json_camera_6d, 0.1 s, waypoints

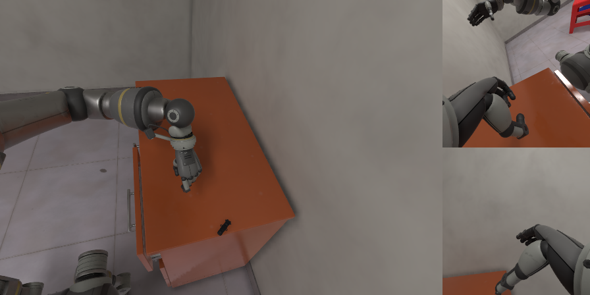R 25 280 316, 11 -47 88, 96 -19 -22, 81, tips 13 -10 103, 18 89 104, 3 90 105, -11 90 102, -24 88 86. L -118 98 613, -29 60 75, -46 -77 44, 18, tips 14 -18 91, 14 -61 91, 5 -37 63, -8 -34 56, -18 -33 50. Camera 647, 12 -64 -76
{"right": {"position": [0.025, 0.280, 0.316], "rotation": [-0.272, -0.862, -0.428, 0.956, -0.190, -0.225], "gripper": 0.081, "thumb": [0.013, -0.010, 0.103], "index": [0.018, 0.089, 0.104], "middle": [0.003, 0.090, 0.105], "ring": [-0.011, 0.090, 0.102], "little": [-0.024, 0.088, 0.086]}, "left": {"position": [-0.118, 0.098, 0.613], "rotation": [-0.839, 0.219, -0.498, -0.463, -0.769, 0.441], "gripper": 0.018, "thumb": [0.014, -0.018, 0.091], "index": [0.014, -0.061, 0.091], "middle": [0.005, -0.037, 0.063], "ring": [-0.008, -0.034, 0.056], "little": [-0.018, -0.033, 0.050]}}

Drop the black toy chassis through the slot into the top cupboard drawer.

{"right": {"position": [0.025, 0.280, 0.316], "rotation": [-0.273, -0.862, -0.428, 0.955, -0.191, -0.225], "gripper": 0.081, "thumb": [0.013, -0.010, 0.103], "index": [0.018, 0.089, 0.104], "middle": [0.003, 0.090, 0.105], "ring": [-0.011, 0.090, 0.102], "little": [-0.024, 0.088, 0.086]}, "left": {"position": [-0.051, 0.141, 0.621], "rotation": [-0.703, 0.243, -0.668, -0.625, -0.660, 0.417], "gripper": 0.018, "thumb": [0.014, -0.018, 0.091], "index": [0.014, -0.061, 0.091], "middle": [0.005, -0.037, 0.063], "ring": [-0.007, -0.034, 0.056], "little": [-0.018, -0.033, 0.051]}}
